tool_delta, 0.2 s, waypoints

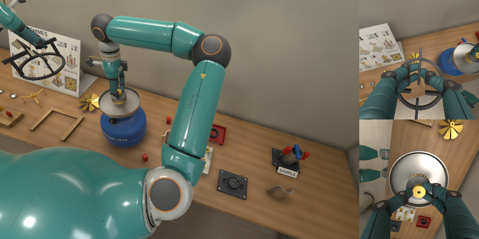R -175 491 497, -1 100 1, -2 -1 100, 16, tips 0 -19 145, 12 14 147, -12 13 147. L -427 374 573, 26 89 39, 82 1 -57, 0, tips 0 8 145, 12 -7 146, -12 -7 146. Camera 1502, 9 79 61, 99 -11 0

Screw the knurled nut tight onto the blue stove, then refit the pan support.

R500499500500500555485t500512496i500491497m500489496 L500500499500500500500t500467477i500528483m500531479
